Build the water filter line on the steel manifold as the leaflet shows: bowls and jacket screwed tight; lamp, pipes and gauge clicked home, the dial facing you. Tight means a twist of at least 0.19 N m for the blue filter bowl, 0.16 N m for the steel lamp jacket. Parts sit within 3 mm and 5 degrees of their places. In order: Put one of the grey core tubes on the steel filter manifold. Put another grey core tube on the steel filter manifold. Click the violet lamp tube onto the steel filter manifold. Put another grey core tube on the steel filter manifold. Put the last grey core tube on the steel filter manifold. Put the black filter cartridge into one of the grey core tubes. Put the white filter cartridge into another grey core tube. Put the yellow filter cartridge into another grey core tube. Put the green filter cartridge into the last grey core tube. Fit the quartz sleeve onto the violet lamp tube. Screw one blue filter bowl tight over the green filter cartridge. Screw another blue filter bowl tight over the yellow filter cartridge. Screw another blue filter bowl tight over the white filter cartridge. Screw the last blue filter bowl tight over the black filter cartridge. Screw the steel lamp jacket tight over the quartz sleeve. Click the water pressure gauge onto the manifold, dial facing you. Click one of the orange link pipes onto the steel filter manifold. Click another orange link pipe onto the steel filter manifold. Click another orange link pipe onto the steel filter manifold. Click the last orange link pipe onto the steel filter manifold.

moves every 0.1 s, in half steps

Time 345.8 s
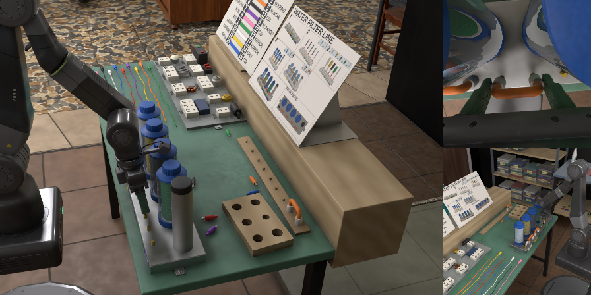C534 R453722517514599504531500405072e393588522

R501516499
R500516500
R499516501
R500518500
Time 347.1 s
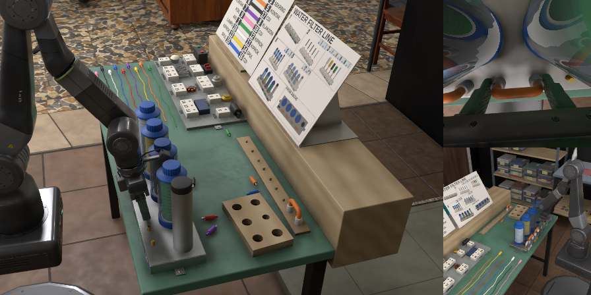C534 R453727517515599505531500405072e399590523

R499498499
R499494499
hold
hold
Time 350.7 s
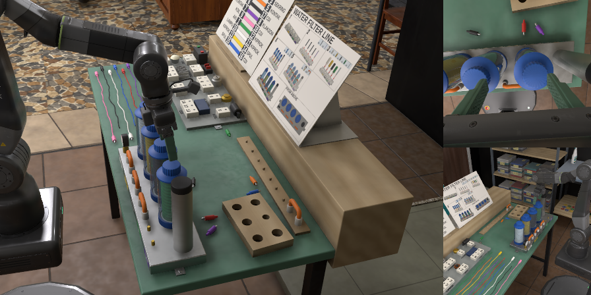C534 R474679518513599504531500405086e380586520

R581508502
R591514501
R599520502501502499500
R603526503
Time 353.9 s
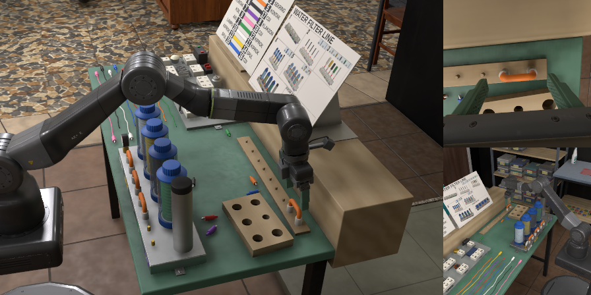C534 R555717520514599505531500405086e458635526

R497510500
R499522499
R499538499
R497546500
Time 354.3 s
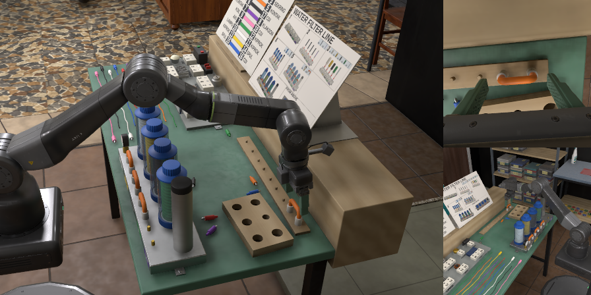C534 R555722520513599505531501405086e459637526

R497544500
R497536500
R499526501499500499500
R499518501
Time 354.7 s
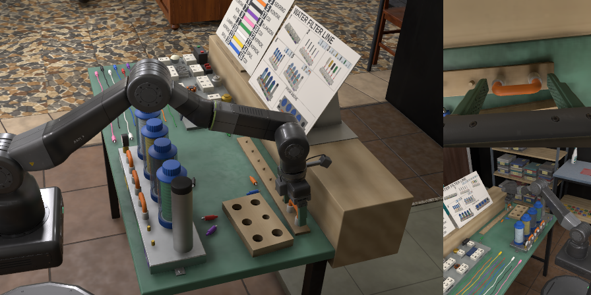C534 R555731520514599504531500405086e460639526

hold
R497502500
R497498500500500500480
hold
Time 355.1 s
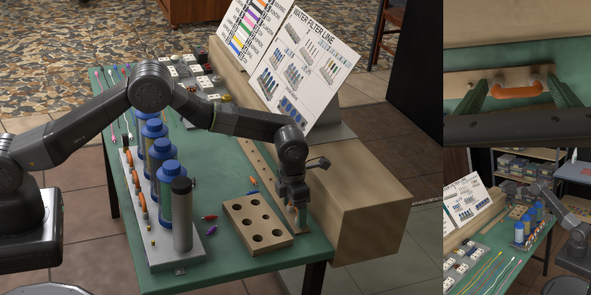C534 R555732520514599504531500405086e461640526

hold
hold
hold
hold
R497484500500500500490
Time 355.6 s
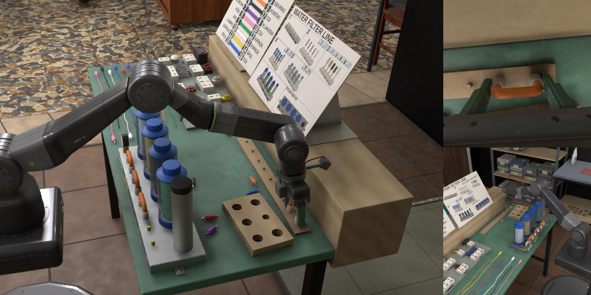C534 R555732520514599504531500405072e461640526

R497464500500500500490
R500440500500500500490
R500422500
R499406501
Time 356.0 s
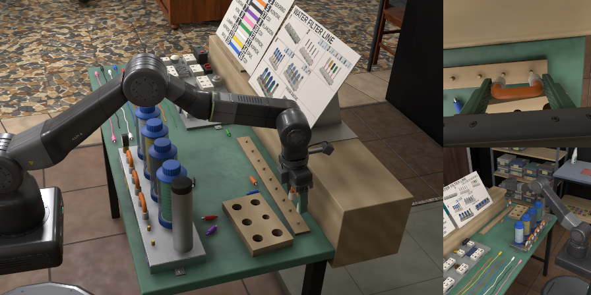C534 R555718520514599504531500405072e458636526

R497398500
R496402501
R494412500
R486424497
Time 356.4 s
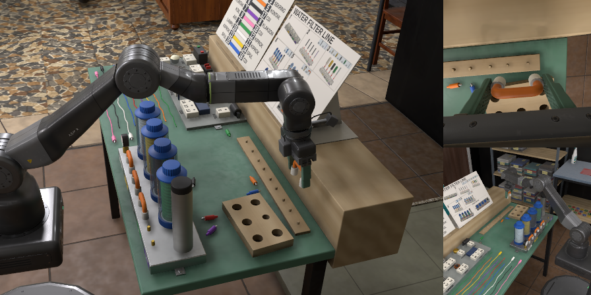C534 R554698520514599504531500405072e455630526

R476434495
R464446490
R453456486
R439464483
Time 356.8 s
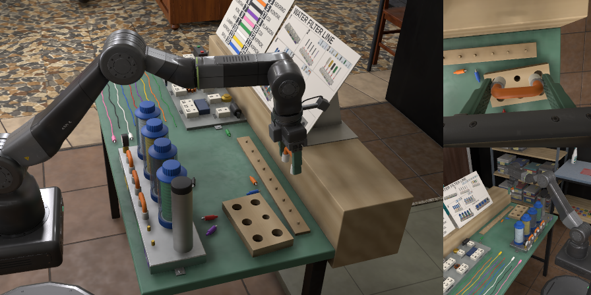C534 R546687517514599504531500405072e447621524

R426470481
R411474476
R398474471
R394472469
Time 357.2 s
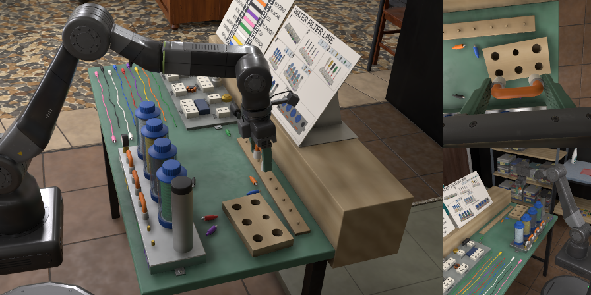C534 R526681511514599505531500405072e430605521

R395472471
R395474471
R394474469
R394474469
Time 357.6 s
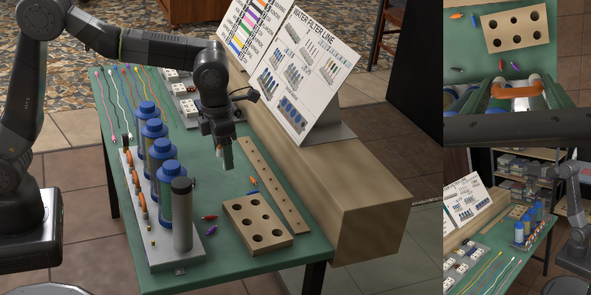C534 R503676504514599505531500405072e409594518

R395474471
R395474471
R398474471
R406476474
